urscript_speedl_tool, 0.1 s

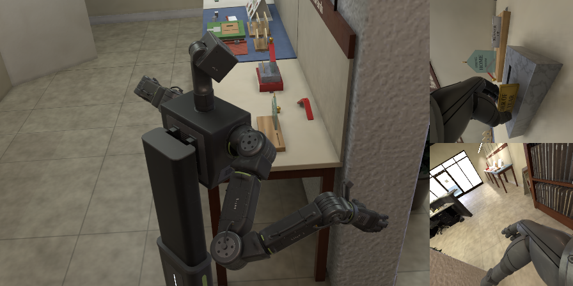R 387 931 995, 35 47 81, 80 30 -52, 81, tips 13 -10 103, 18 89 104, 3 90 105, -11 90 102, -24 88 86. L -85 1185 1943, 5 71 70, -99 10 -4, 17, tips 13 -25 105, 20 -54 106, 6 -54 105, -9 -34 55, -18 -32 50. Base. Camera 1246, -4 55 83, 100 7 0

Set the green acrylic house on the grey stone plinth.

speedl(in_tool([0.000, 0.000, 0.000, 0.00, 0.00, 0.00]), a=5) # right
rq_move(0) # right
set_thumb([0.000, 0.000, 0.000]) # right
set_index([0.000, 0.000, 0.000]) # right
set_middle([0.000, 0.000, 0.000]) # right
set_ring([0.000, 0.000, 0.000]) # right
set_little([0.000, 0.000, 0.000]) # right
speedl(in_tool([-0.021, -0.001, -0.081, 0.00, 0.00, 0.00]), a=5) # left
rq_move(195) # left
set_thumb([-0.001, 0.016, 0.000]) # left
set_index([0.000, -0.013, 0.000]) # left
set_middle([0.000, -0.021, 0.000]) # left
set_ring([0.000, 0.000, 0.000]) # left
set_little([0.000, 0.000, 0.000]) # left
set_base([0.000, 0.000, 0.00])
